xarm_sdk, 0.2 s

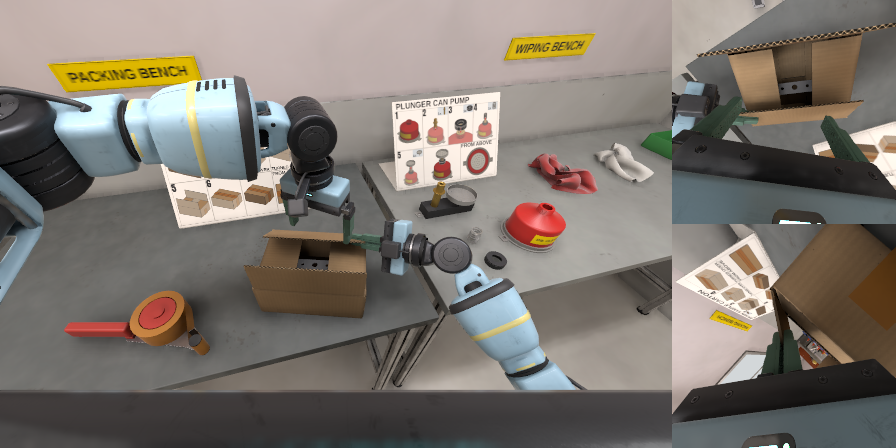R 496 -48 137, 43 86 -26, -58 4 -82, 3. L 454 32 221, 4 -3 -100, 42 91 -1, 110. Base. Head 0 45. Camera 90 0 596, 71 0 -71, 0 -100 0
right.set_servo_cartesian([496.3, -48.3, 137.2, -107.8, 31.0, -36.1])
right.set_gripper_position(20)
left.set_servo_cartesian([454.1, 32.4, 221.4, -179.2, 2.8, 155.0])
left.set_gripper_position(850)
base.move(0.0, 0.0, 0.0)
head.move(0.0, 45.0)

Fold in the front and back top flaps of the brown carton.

right.set_servo_cartesian([496.0, -48.1, 136.6, -107.5, 30.7, -35.8])
right.set_gripper_position(0)
left.set_servo_cartesian([439.1, 24.1, 223.0, -179.8, 6.3, 137.1])
base.move(-0.1, 0.0, 0.0)
head.move(0.0, 44.9)
